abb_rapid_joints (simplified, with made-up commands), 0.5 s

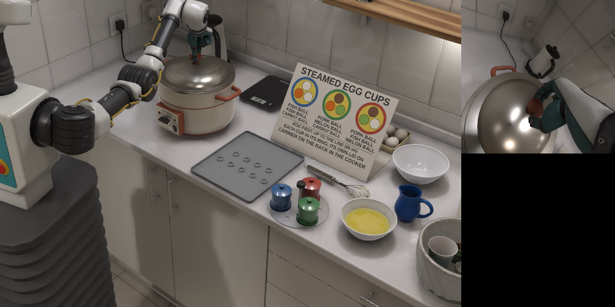R joints 77 -5 41 10 -83 -16, 723 -143 264, -1 0 -100, 93 38 0, 36, tips 15 21 124, 24 72 125, 6 72 125, -10 40 63, -21 39 57. Torso joints 407. Base. Camera -952 -1046 1236, 73 34 -59, 42 -91 0
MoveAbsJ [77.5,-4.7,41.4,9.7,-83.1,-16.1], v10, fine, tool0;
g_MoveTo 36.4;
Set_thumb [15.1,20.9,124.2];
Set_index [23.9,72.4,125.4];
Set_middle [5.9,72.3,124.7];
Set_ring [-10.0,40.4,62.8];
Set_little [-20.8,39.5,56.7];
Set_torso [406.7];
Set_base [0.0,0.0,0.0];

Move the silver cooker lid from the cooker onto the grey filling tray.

MoveAbsJ [81.8,-4.5,39.2,10.5,-84.8,-16.1], v80, fine, tool0;
g_MoveTo 21.7;
Set_thumb [17.0,39.5,120.3];
Set_index [22.9,61.6,123.5];
Set_middle [5.9,62.5,122.7];
Set_ring [-9.9,40.8,57.6];
Set_little [-20.7,39.5,53.8];
Set_base [0.1,-0.1,0.0];
